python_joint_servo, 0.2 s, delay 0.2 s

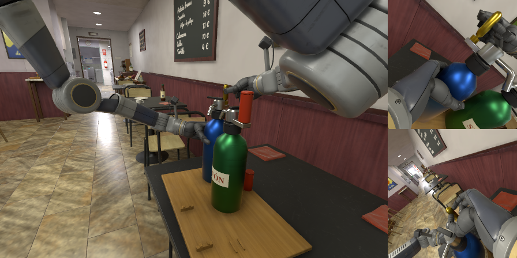R joints 36 56 -76 57 128 -46 -8, 607 -38 329, -23 90 -37, 97 25 0, 6, tips 18 32 107, 18 60 108, 6 45 63, -10 43 56, -22 42 51. L joints -13 30 19 32 85 -60 -35, 560 -55 173, -18 -96 -21, -98 18 0, 86, tips 15 7 123, 21 -94 125, 4 -94 126, -12 -94 123, -28 -93 108. Torso joints 717. Base. Camera 33 -382 409, 73 61 -32, 65 -76 2
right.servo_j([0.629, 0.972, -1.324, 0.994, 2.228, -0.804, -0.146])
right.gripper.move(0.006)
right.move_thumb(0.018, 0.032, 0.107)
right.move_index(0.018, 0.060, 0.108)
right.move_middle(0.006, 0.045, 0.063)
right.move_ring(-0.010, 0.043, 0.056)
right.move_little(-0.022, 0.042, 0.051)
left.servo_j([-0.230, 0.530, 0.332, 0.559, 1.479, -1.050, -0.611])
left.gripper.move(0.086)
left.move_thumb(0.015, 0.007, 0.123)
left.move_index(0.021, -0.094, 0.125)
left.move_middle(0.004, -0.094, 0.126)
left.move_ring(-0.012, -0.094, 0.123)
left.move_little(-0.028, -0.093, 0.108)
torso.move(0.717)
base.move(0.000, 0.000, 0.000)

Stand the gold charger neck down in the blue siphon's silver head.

right.servo_j([0.627, 0.967, -1.321, 0.986, 2.228, -0.807, -0.154])
right.gripper.move(0.010)
right.move_thumb(0.018, 0.028, 0.107)
right.move_index(0.017, 0.063, 0.108)
right.move_middle(0.006, 0.044, 0.063)
right.move_ring(-0.010, 0.043, 0.055)
right.move_little(-0.021, 0.041, 0.052)
left.servo_j([-0.229, 0.532, 0.332, 0.555, 1.478, -1.050, -0.608])
left.gripper.move(0.071)
left.move_thumb(0.009, -0.040, 0.122)
left.move_index(0.021, -0.077, 0.126)
left.move_middle(0.005, -0.070, 0.123)
left.move_ring(-0.012, -0.085, 0.123)
left.move_little(-0.027, -0.087, 0.110)
